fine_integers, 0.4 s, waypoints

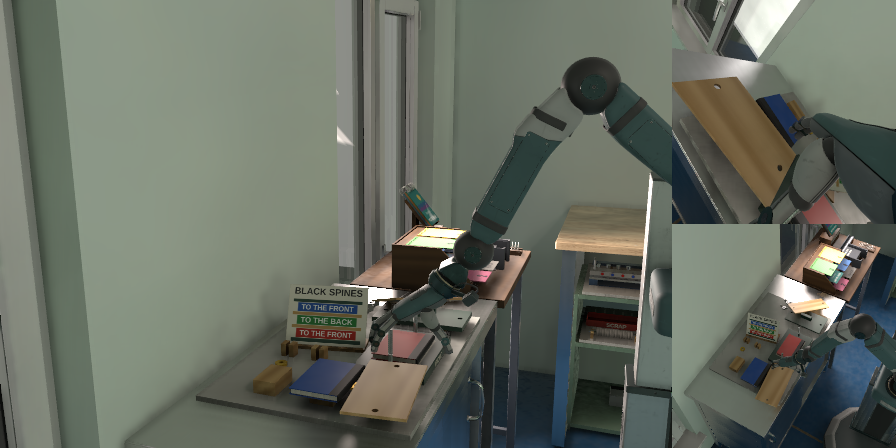R 142 -537 110, -8 -3 -100, 24 -97 1, 96, tips 15 -25 116, 21 119 116, 4 119 118. Base. Camera 1416 -205 667, -91 -35 -22, -35 94 -2
14228,-53723,10997,30976,3803,-1272,9600,1530,-2511,11553,2105,11879,11627,355,11911,11782,0,0,0

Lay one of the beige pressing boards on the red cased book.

14320,-53748,10966,30981,3804,-1298,9600,1555,-2485,11557,2098,11884,11622,362,11916,11775,10643,-560,-1108
